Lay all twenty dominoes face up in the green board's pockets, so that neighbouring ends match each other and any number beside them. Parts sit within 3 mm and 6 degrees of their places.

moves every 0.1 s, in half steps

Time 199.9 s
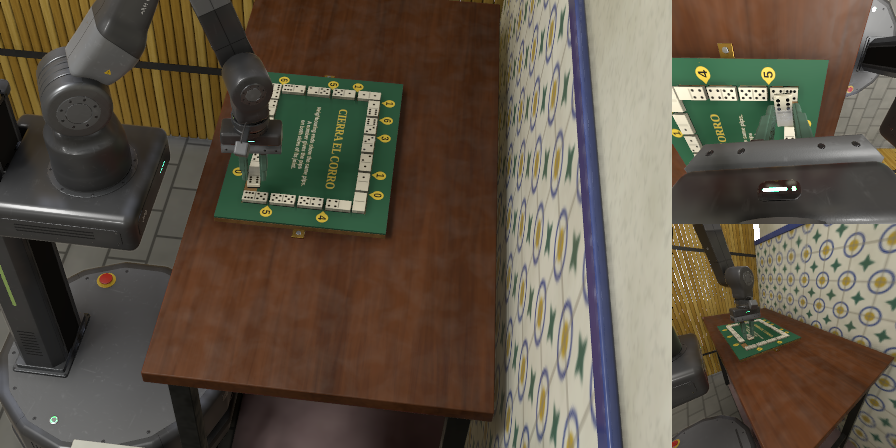C549 R465828567500600499400500506023e447679578

R486526552503520501500
R490530534502512499500
R494530519
R496524506
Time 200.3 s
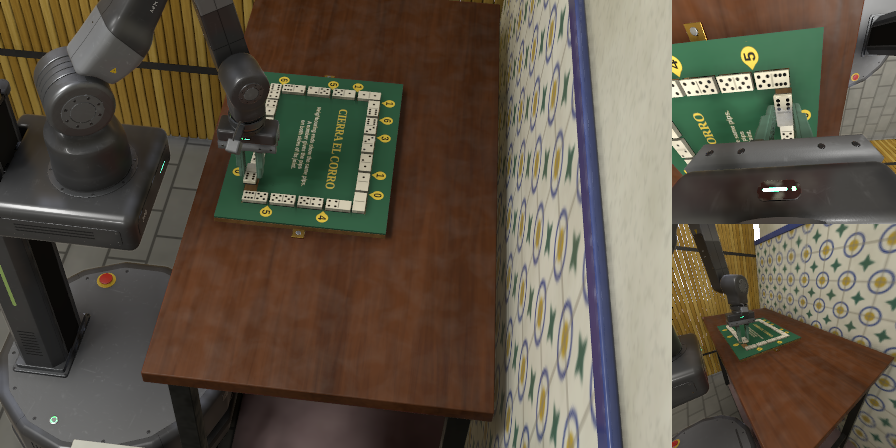C549 R463834574500600500401500514023e452684587

R498516501
R498508501
hold
R499500498
hold
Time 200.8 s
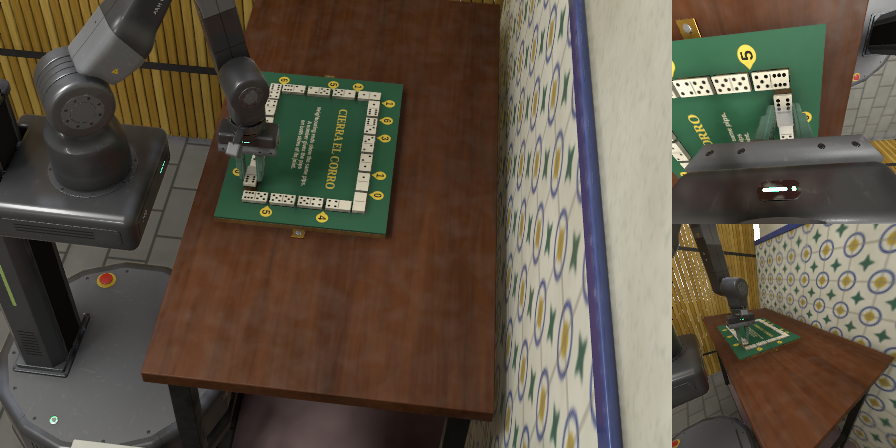C549 R463836574500600500401500514023e455686588

hold
hold
R497504499
R499508498
R499510498
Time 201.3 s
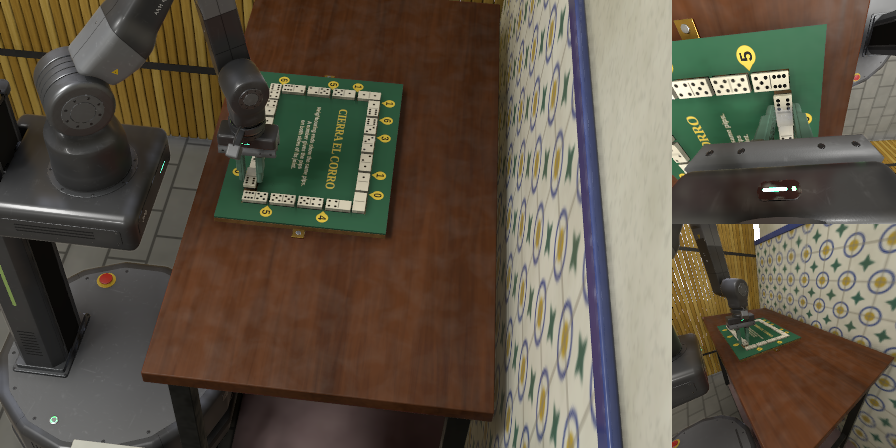C549 R463837574500600500401500514023e456687589

R499512498
R497510499
R498506501
hold
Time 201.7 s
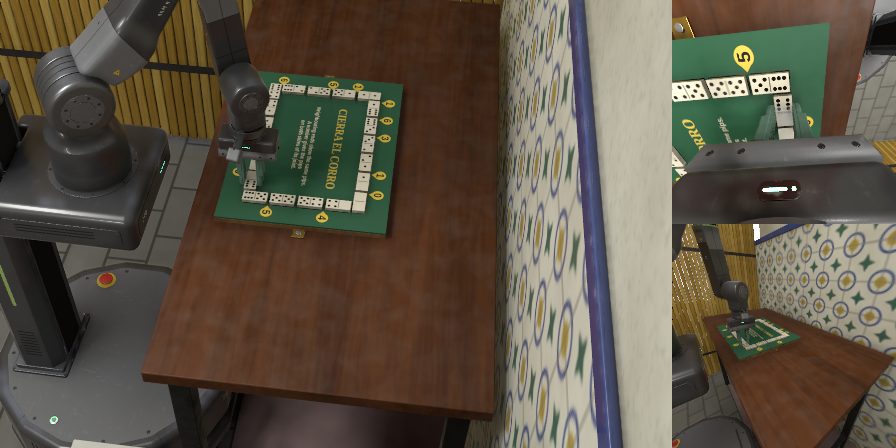C549 R463839574500600500401500514023e458690590

R499500498
R499500498
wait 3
R499498498500500500540
R499498498500500500540
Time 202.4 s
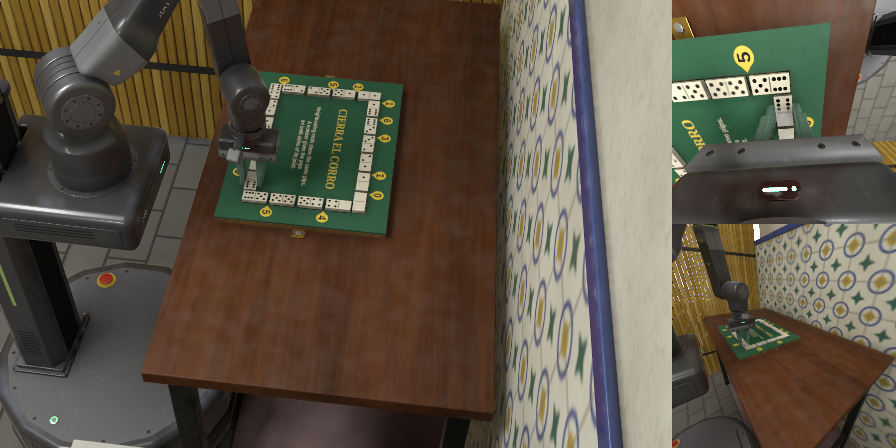C549 R463839574500600500401500514023e458690590

R498500501500500500540
R498500501500500500540
R499500498500500500540
R499498498500500500540
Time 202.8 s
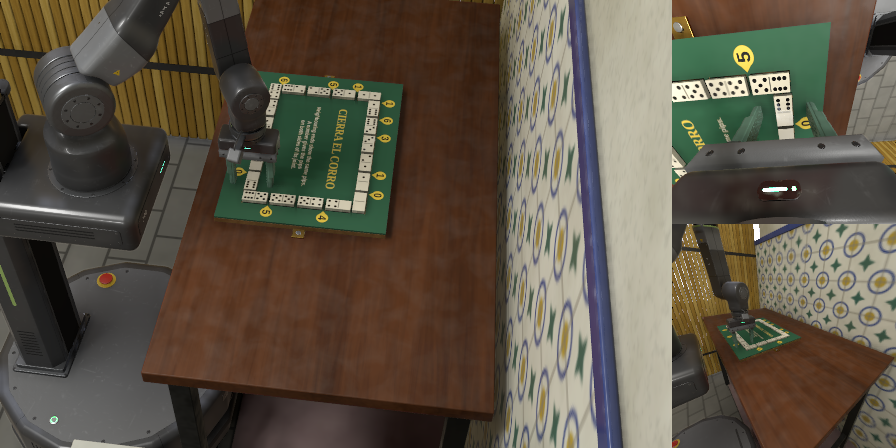C549 R463840574500600500401500514063e458690590

R497498499500500500540
R497500499500500500540
R499500498500500500528
hold
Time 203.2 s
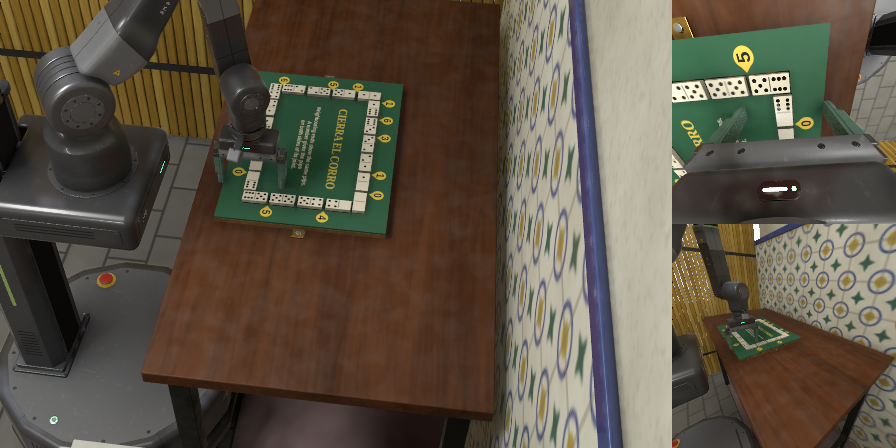C549 R463840574500600500401500514110e458690590

hold
hold
R498492501
R498478501
R498460501500492500500
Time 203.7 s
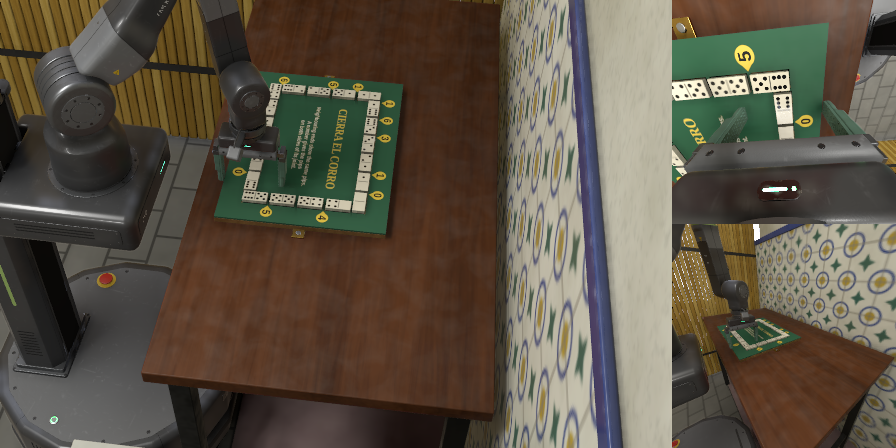C549 R463837574500600500401500514110e456688589

R499446503500482500500
R502440508500466500500
R504440516500448500500
R505440522500436500500
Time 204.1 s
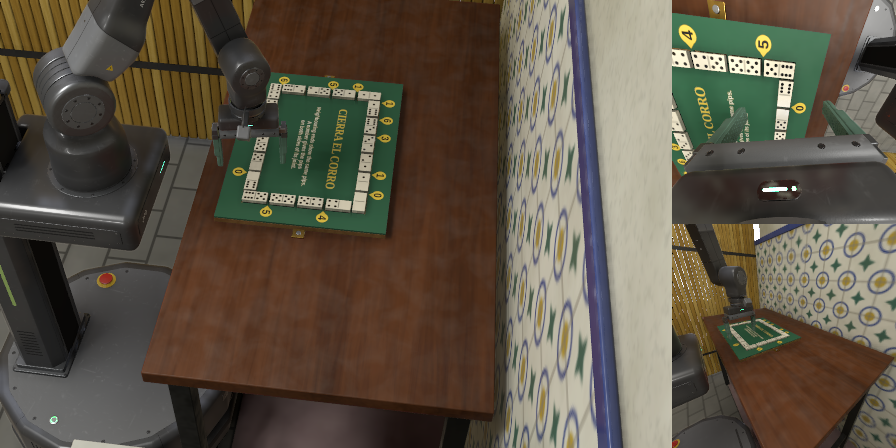C549 R463825577500600500401500488110e442677584

R507444528500430500500
R509448531500426500500
R508450534500426500500
R510450537500426500500
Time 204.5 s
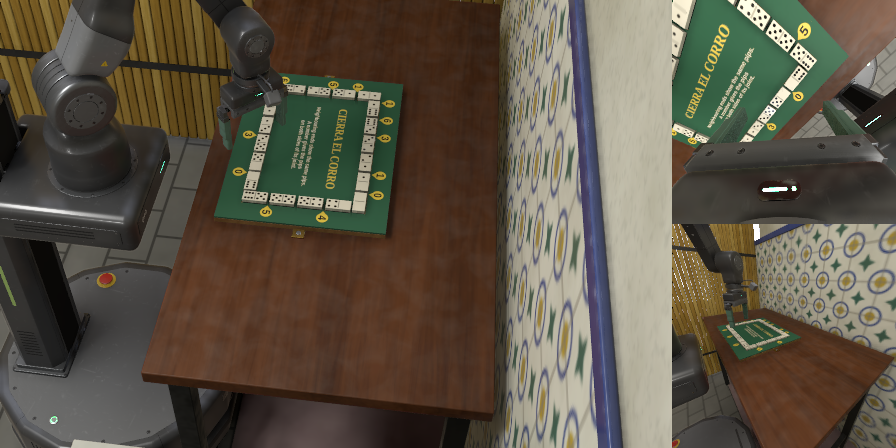C549 R465813583500600500422500438110e428670582

R511452539500426500500
R512454541501428502500
R512456541501432502500
R513456543500444500500
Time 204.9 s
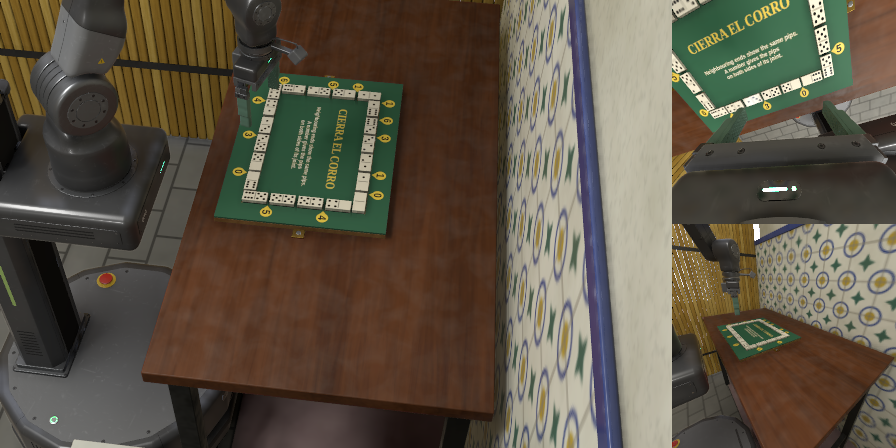C549 R468803593500600500466500406110e420667580

R511458544500460500500
R510460542502476499500
R510466537502490499500
R508474529
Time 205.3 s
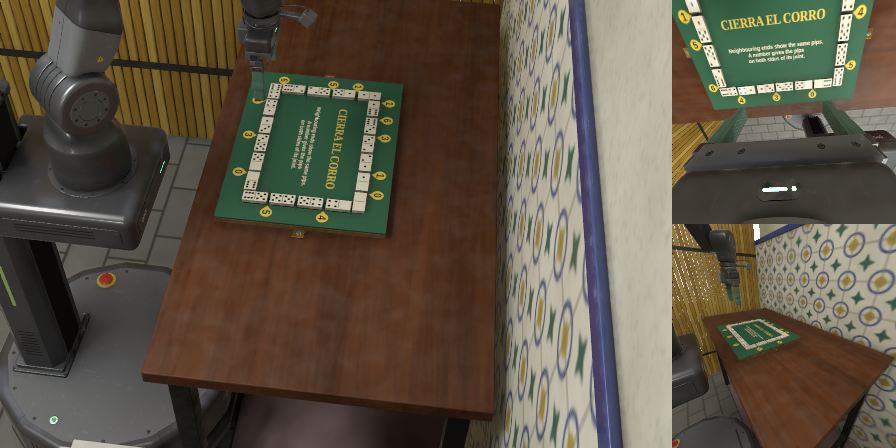C549 R471794602500600500486500401110e415665579

R506484517
R502492508
R499496503
R500498500
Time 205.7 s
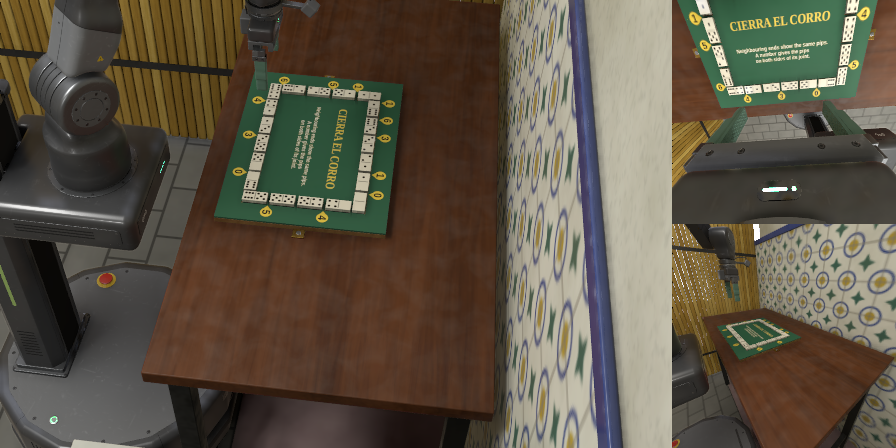C549 R472792605500600500486500401110e414665580

hold
hold
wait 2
R500500496
hold
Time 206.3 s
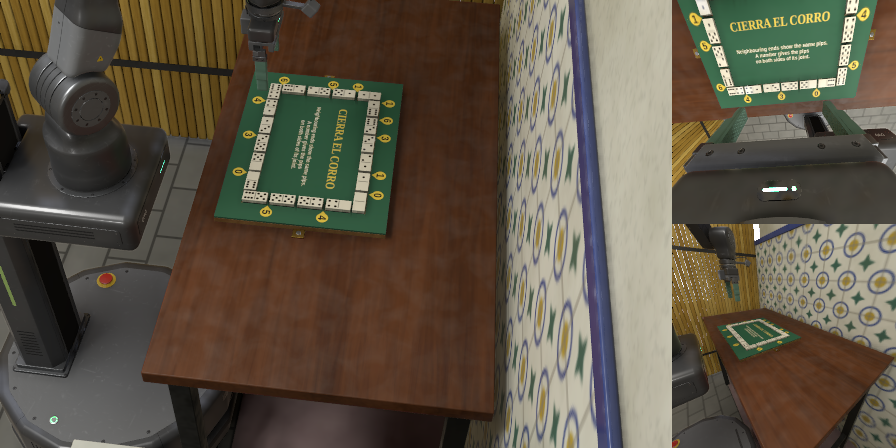C549 R472792604500600500486500401110e414665579

hold
hold
hold
hold
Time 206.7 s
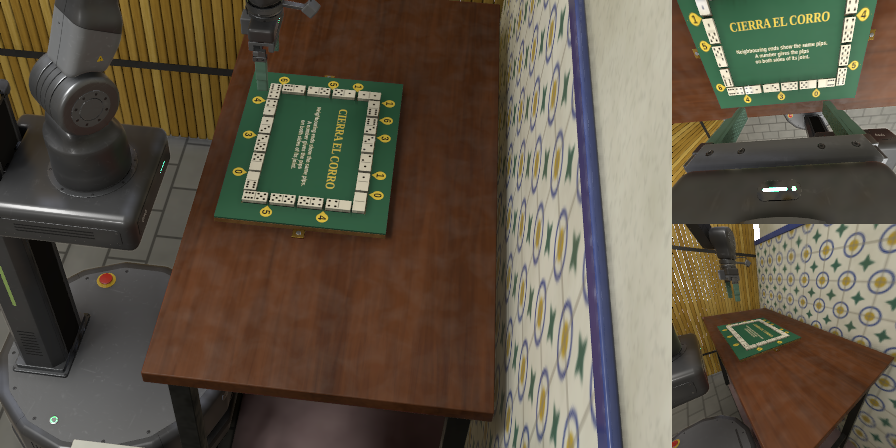C549 R472792604500600500486500401110e414665579

hold
hold
hold
hold
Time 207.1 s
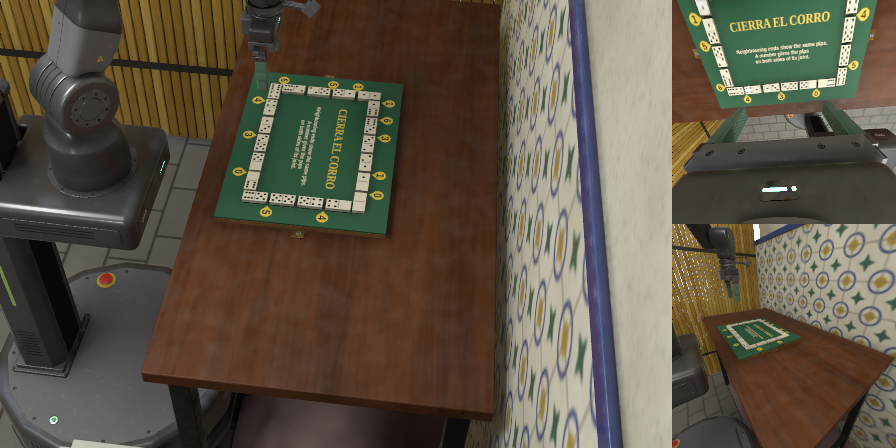C549 R472792604500600500486500401110e414665579

done
